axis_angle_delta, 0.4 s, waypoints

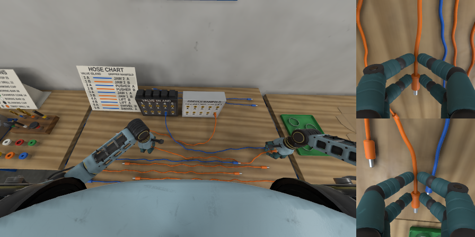R 300 -526 897, 0 -1 -100, 99 11 0, 3, tips 19 -9 130, 19 10 130, -19 12 131, -19 -12 130. L 322 157 923, 0 0 -100, -98 18 0, 2, tips 19 10 130, 19 -9 130, -19 -12 130, -19 12 130. Base. Head 0 60. Camera 119 -1 1574, 51 0 -86, 0 -100 0

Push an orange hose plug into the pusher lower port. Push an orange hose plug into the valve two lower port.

right position: 7.1 11.9 3.5; rotation: 0.00 -0.01 1.00 24.5; gripper: 0.0; thumb: 0.0 1.7 -0.9; index: 0.0 -2.6 -1.6; middle: 0.0 -3.0 -1.7; ring: 0.0 2.9 -1.7
left position: 6.6 0.1 7.8; rotation: 0.01 0.00 -1.00 24.6; gripper: 0.0; thumb: 0.0 -1.9 -1.0; index: 0.0 2.8 -1.8; middle: 0.0 3.0 -1.7; ring: 0.0 -3.1 -1.8
